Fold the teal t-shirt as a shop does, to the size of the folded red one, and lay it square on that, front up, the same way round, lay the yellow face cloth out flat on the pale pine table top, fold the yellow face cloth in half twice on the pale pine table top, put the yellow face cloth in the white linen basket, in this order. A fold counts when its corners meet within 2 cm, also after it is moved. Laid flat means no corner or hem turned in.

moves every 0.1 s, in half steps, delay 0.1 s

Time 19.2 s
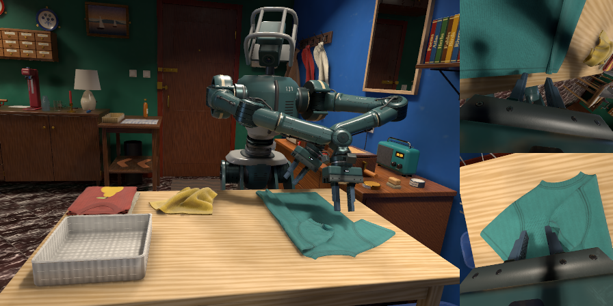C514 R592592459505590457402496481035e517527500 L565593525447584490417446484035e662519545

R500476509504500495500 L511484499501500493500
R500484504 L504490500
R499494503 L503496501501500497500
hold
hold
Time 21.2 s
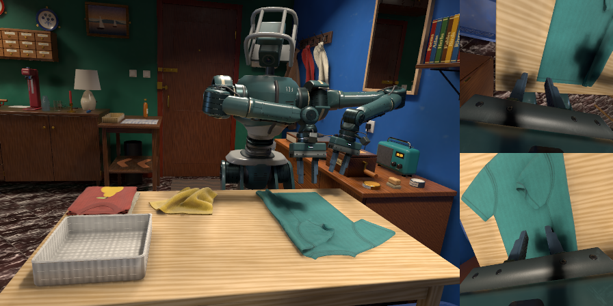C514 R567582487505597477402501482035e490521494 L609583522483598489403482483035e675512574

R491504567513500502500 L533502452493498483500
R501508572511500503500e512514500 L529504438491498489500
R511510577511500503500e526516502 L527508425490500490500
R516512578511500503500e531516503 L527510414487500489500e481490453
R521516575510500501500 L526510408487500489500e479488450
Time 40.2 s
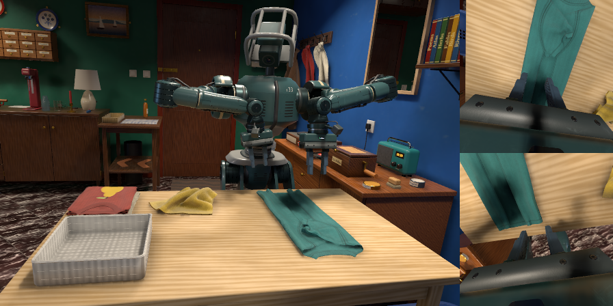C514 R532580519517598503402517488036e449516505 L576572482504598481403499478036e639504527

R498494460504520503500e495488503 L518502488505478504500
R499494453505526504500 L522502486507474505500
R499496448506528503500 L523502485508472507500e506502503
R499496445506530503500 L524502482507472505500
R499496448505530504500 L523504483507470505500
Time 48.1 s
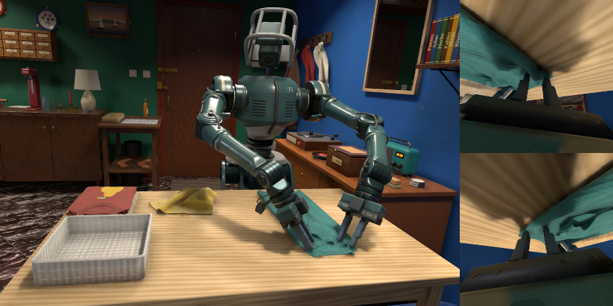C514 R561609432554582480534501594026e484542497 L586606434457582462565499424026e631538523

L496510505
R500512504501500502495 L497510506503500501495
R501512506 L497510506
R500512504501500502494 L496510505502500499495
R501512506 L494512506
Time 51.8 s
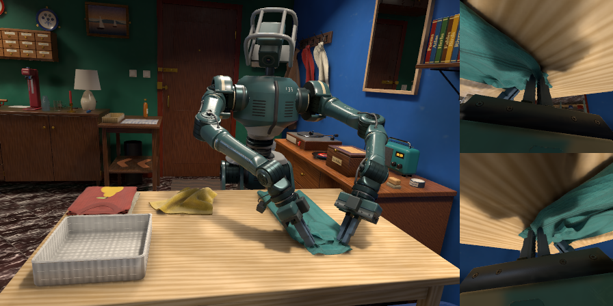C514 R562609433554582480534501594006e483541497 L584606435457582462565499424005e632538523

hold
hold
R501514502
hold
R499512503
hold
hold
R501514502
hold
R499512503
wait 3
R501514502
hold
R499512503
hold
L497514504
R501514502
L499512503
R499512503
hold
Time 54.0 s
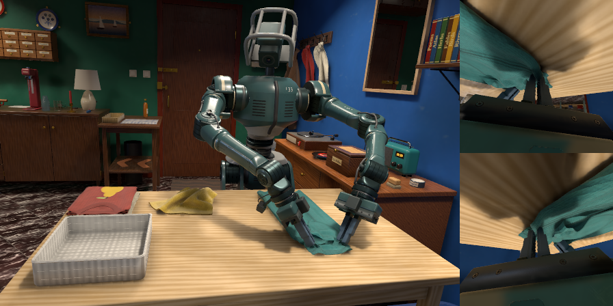C514 R562609433554582480534501594006e483541497 L584606435457582462565499424005e632538523

hold
R501514502
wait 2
R501512502
R499510503 L499508503
R495506503504498503500 L503506505504502500500
R491502505504496503500 L506502506504504500500
R492492507504494503500 L505492509503506498500
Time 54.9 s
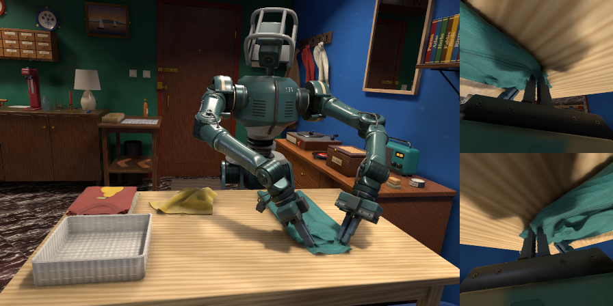C514 R561609434554582481533500594006e483541497 L585605436456582464564500423005e632538523

R494478510502492503500 L501478511503506498500
R496462514502490503500 L499462514503508498500
R496454518502490503500 L498452517503512496500
R497450523500488504500 L497452523503512496500
R495454524501488506500 L497454523503512496500
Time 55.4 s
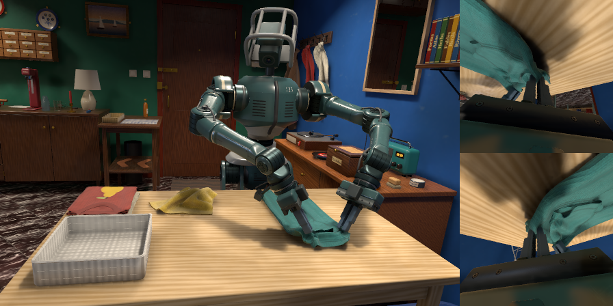C514 R560600437553584487525499597006e480537496 L585597439456584469558500418005e635533524

R497462520500490504500 L497460520503510496500
R498470517501492502500 L496468518501508497500
R498480513501494502500 L498482513501506497500
R499486507 L498490505
R499496503501498502500 L499496503
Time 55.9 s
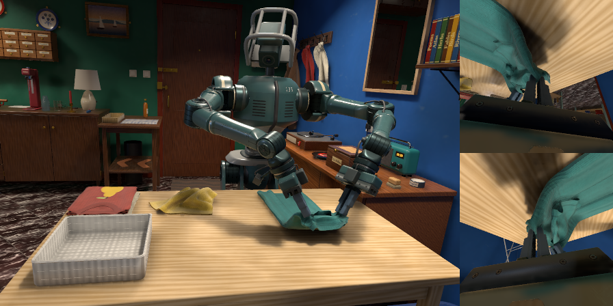C514 R559591442551586491518500598005e476531496 L584588444456586473552500414005e639526525

L501498502500502500500
hold
hold
hold
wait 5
R497490504497500499500 L501492502
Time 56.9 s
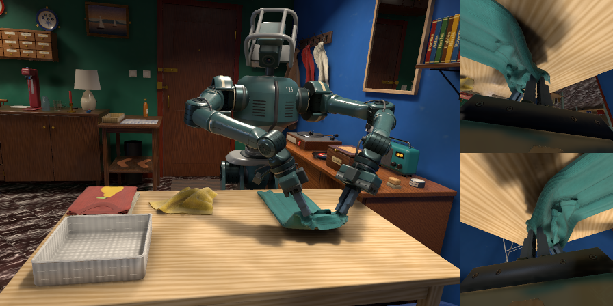C514 R559591442550586492517500599005e476530496 L584588444456586474551500414005e639526525

R495480507497498499500 L500482504
R495474512498496501500 L500476512499504498500
R496472518499494503500 L498474517500508496500
R494468526497490504500 L497468524500510496500
R492462532497488504500 L495460532500512496500
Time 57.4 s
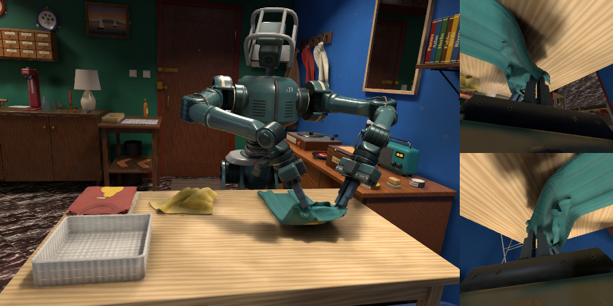C514 R558585445550586492513502599005e472527496 L583582447456587475547499412005e641523526

R490456540498486505500 L496456541500514496500
R490456547497484506500 L492454548499516494500
R490458551495484507500 L492458551498516492500
R489462554495484507500 L491462553498516492500e521462521
R488470557495484507500 L492468555498516492500
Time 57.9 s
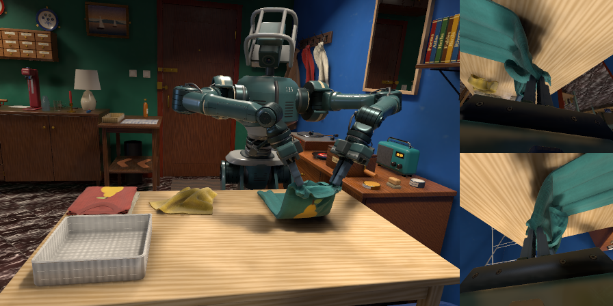C514 R555574458546589495499506600005e465520497 L581571460459589480535495406005e647515531

R488474557494484506500 L493474557498516492500
R488480557494484506500e476474511 L491480558496516493500
R488486557492484507500 L491484558493516492500
R487492560491484505500 L492490559493516492500
R486496558490484503500 L491496558492516493500
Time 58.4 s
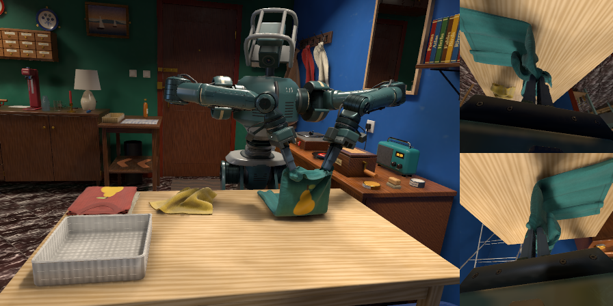C514 R551567475542591495482513598005e457513501 L578564477463591481518487403005e654507538

R486504558489484504500 L489502559491516491500
R488510557487486505500 L490508560489516492500
R488516557486486503500 L491514558488516495500e515490519
R489520554485486502500 L492520555488514495500
R490524547487486501500 L492522551488512495500
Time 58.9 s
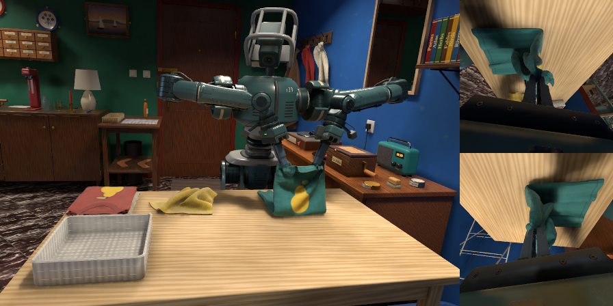C514 R548570491541591489469526591005e451512504 L576567493466591476503476403005e658505543

R491526542489488501500 L492522543488512495500
R493522533489490501500 L496522534491510496500
R494518526491494500500 L497518527492508498500
R495514516496496500500 L498512517495504498500
R498508508497496499500 L499508510497502499500
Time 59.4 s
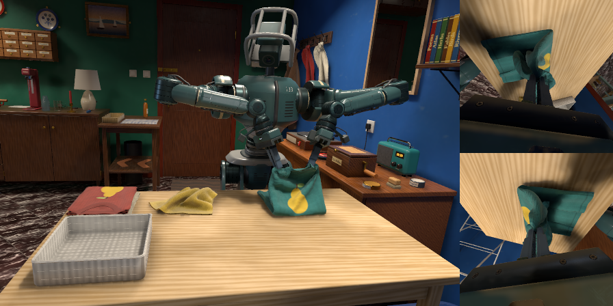C514 R546575499541590484462533586005e449514505 L574572501466590471494467406005e660506545

L499504503499502498500
hold
R500500500 L500500500
hold
hold
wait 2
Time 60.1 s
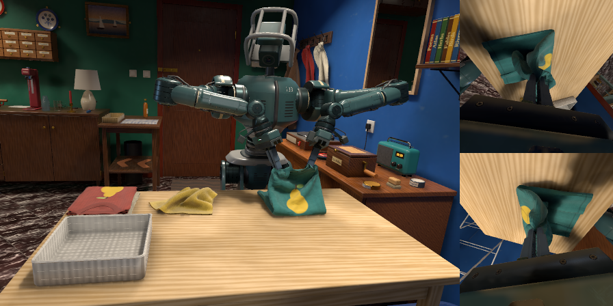C514 R546576500542589484460534585005e449514505 L574573502467590471493467406005e660506545

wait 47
Re496534500
Re494560501 Le500502500
Re497568504
Re498566505
Re501562506
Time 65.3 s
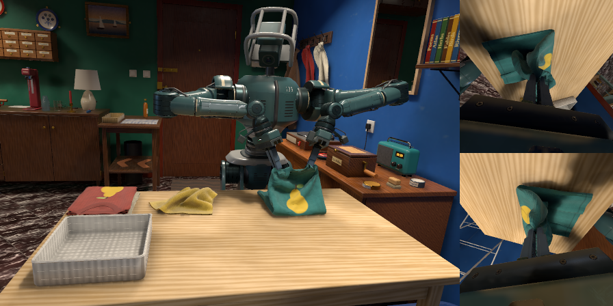C514 R546576500542589484461534585005e448528505 L574573502467590471493467406005e660507545

R498502501e507562508
Re510566510
Re514566513
Re517564514
Re520566516
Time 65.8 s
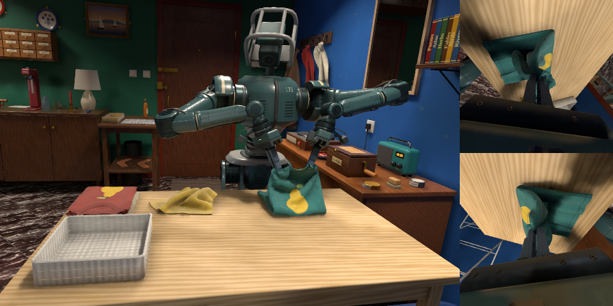C514 R546576500542589484461534585005e449542508 L574573502467590471493467406005e660507545

Re524568519
R500500500498500501500e527562519
Re531560519
Re536564523
R499502503e531552522 L501500502
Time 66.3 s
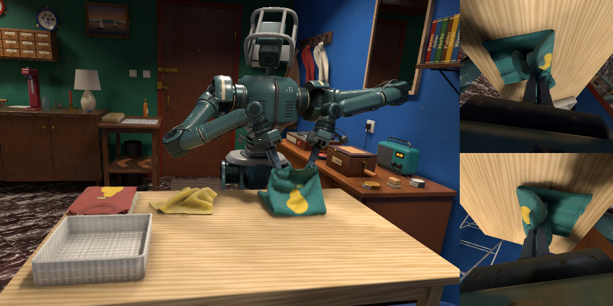C514 R546576500542589483461534585005e458564514 L574573502467590471493467406005e660507545

R497502506e515526515 L502500508497500499500
R497504511497500502500 L502504512496502500500
R498508513494498501500 L499510514496502500500
R497516515493496499500 L498516517495504498500
R495522519493494499500 L496520521492506498500e499506498
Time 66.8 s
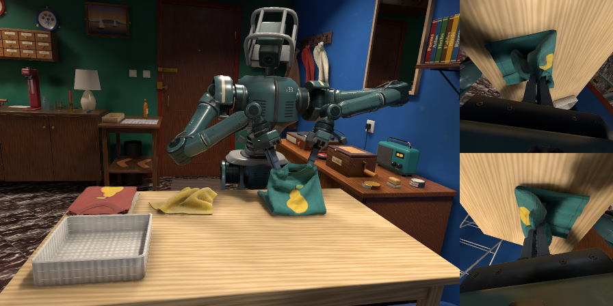C514 R545578503542589481459537583005e458568518 L574575505467589468491463407005e661508546

R495526524490492499500 L496524525489508497500
R494530526487492498500 L496528525487508498500
R493532524486492496500 L496532525487508501500
R495534524486490496500 L496534525487508501500
R495536524486492496500 L497534524486508499500
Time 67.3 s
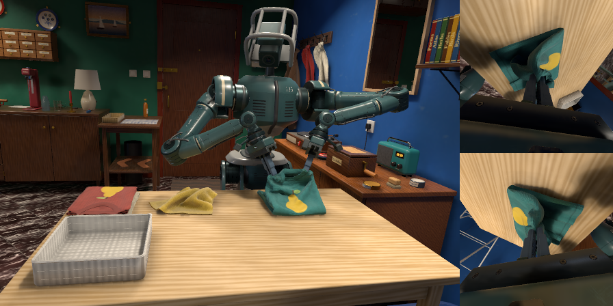C514 R544586509546585474454548575005e450571526 L573584512465585460484453413005e663515546

R496536521486492496500 L497534523486508499500
R495536519486492496495 L496534521484508500500
R495538519485492494500 L496538518485508502500
R496536518487492493500 L496536514485508502500
R496530514488494495500 L495530512488506502500e510560526
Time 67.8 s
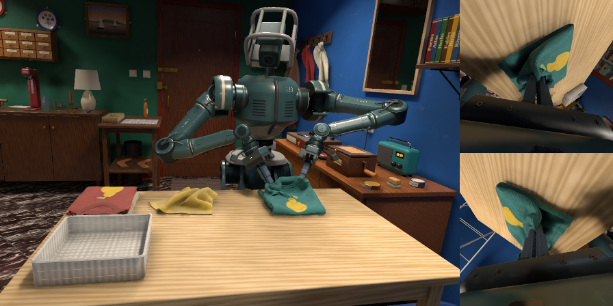C514 R543595515552579468452558565004e443573535 L572593517462579452478442421005e664525548

R496526509491496496500 L495522512488504502500e518586552
R502520508493494495500e488514541 L491514509490506503500e514602570
R504512507493494495500e503534558 L488508507493506504500e503602576
R501510506e509540570 L496510505494502501500e498596583
R497512504496500497500e513536573 L511514503495498498500e494580588
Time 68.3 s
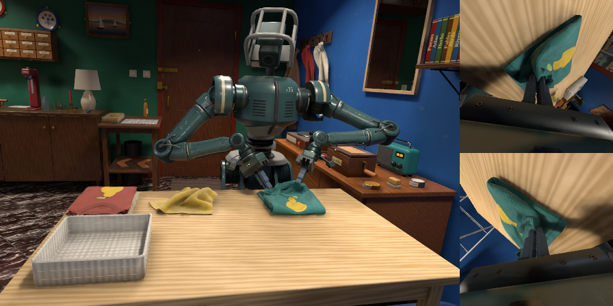C514 R543601517557574465452565558004e439578550 L570598520458574447475435429005e666553567

R497512502e519534574 L511512503496498500500e490560577
R497508502497500499500e522532568 L505508502497500499500e489546559
R498504501e513518541 L502504499e491526530
R499502498498500501500e505506513
hold
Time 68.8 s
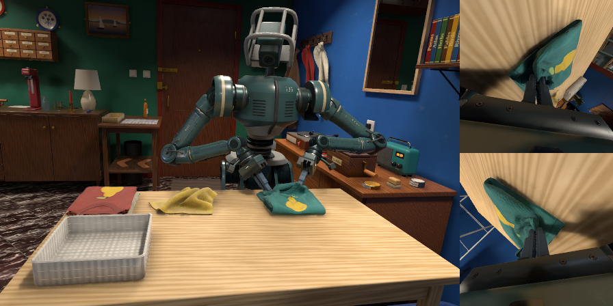C514 R542603517558573463452567557004e443584564 L572600520459573445475433430005e664563579

hold
L498500501498500501500
hold
L501500502
hold
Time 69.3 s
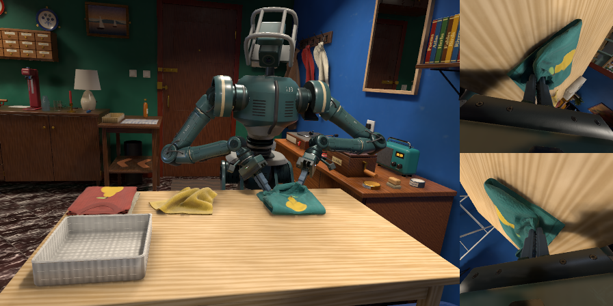C514 R542603517558573463452567557004e443584564 L571600520458572445475433430005e664563579

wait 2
R501500497 L502500495 B498500500
R501500493 L502500492 B496500500
R502500487 L502500487 B494500500
R502500483 L502500483 B491500500
R503500480 L503500480 B489500500
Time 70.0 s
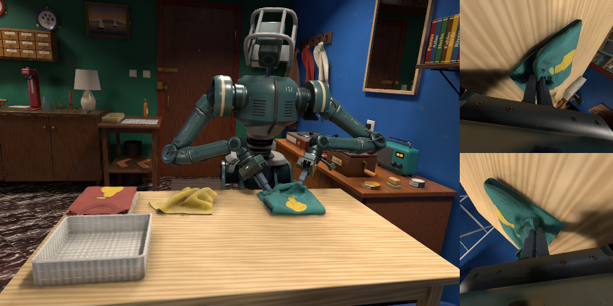C514 R542603517558573463452567557004e443584564 L572600520458572445475433430005e663563580

R503498477 L503500477 B488500500
R505500472 L506500474 B487500500
R504500470 L505500472 B486500500
R504498470 L505500472 B485500500
R505500472 L505500472 B485500500
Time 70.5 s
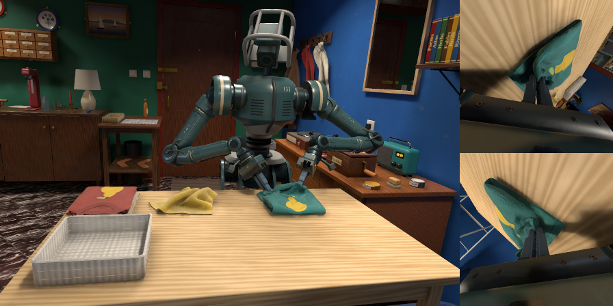C514 R542603517558573463452567557004e444585566 L572600520458572445475433430005e662562583

R505500472 L506500469 B485500500
R505500472 L505502472 B486500500
R504500475 L504500475 B487500500
R503500477 L505500476 B488500500
R503500480 L504500482 B490500500
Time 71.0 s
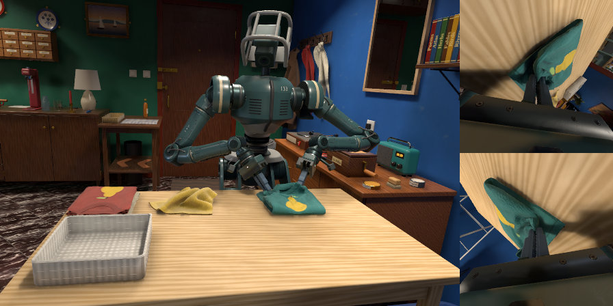C514 R542603518558573463452567557004e445585568 L571600520458572445475433430005e660562588

R503498485 L503500485 B492500500
R500500488 L503500489 B495500500
L502500495 B497500500
hold
hold
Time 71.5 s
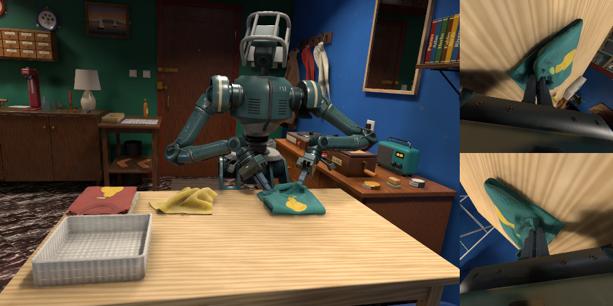C514 R542603518558573463452567557004e446585570 L571600520458572445475433430005e659562590

L500500500
R500500500500500500513 L500500500500500500511
R500498500 L500498500
R500496500500500500520 L500496500500500500517
R500494500 L500494500
R499494498 L500494500
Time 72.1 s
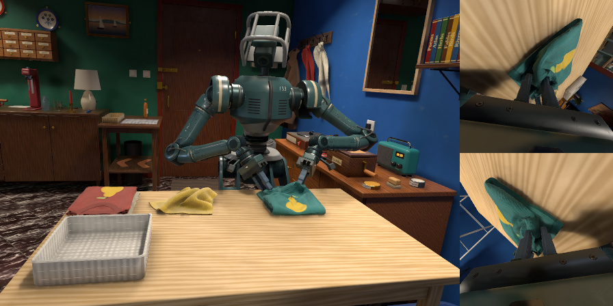C514 R542603518558573463452567557024e446585569 L571600520458572445475433430025e659561590

R499496503 L499496503
R498500508501500502500 L500500509502500499500
R494504522505500504500 L500502521505500497500
R488504532506500506500 L498504533507498496500
R485504543507502508500 L499504544509498495500
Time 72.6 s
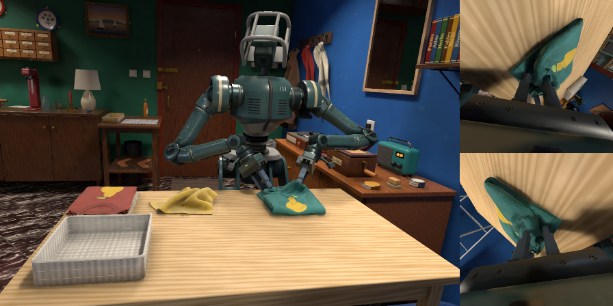C514 R541602521556575464451565558026e445584570 L571599524459574447475435429025e659561590

R483504548508502510500 L500502553512498493500
R484502541511502512500 L502502545514498492500
R486500528514502513500 L503500530516498491503
R490494515516502512500 L505494518518500492500
R492488507518500513503 L506488510521500493500
